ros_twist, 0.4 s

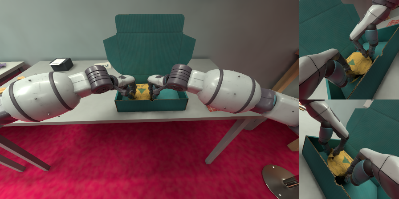R 763 -72 61, 21 9 -97, 89 39 22, 0, tips 20 42 155, 29 61 154, 6 62 154. L 767 50 64, 21 -11 -97, -85 47 -23, 0, tips 22 -48 152, 29 -69 154, 6 -68 154. Base. Head -5 42. Camera 247 -7 491, 74 -7 -67, -9 -100 0

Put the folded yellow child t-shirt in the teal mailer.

right_twist: {linear: {x: -0.019, y: -0.006, z: -0.025}, angular: {x: -0.08, y: 0.17, z: 0.00}}
right_gripper: {position: 0.000}
right_thumb: {thumb_x: 0.000, thumb_y: 0.000, thumb_z: 0.000}
right_index: {index_x: 0.000, index_y: 0.000, index_z: 0.000}
right_middle: {middle_x: 0.000, middle_y: 0.000, middle_z: 0.000}
left_twist: {linear: {x: -0.019, y: 0.006, z: -0.024}, angular: {x: 0.09, y: 0.16, z: 0.00}}
left_gripper: {position: 0.000}
left_thumb: {thumb_x: 0.000, thumb_y: 0.000, thumb_z: 0.000}
left_index: {index_x: 0.000, index_y: 0.000, index_z: 0.000}
left_middle: {middle_x: 0.000, middle_y: 0.000, middle_z: 0.000}
cmd_vel: {linear: {x: 0.000, y: 0.000}, angular: {z: 0.000}}
head: {pan: 0.00, tilt: 0.00}
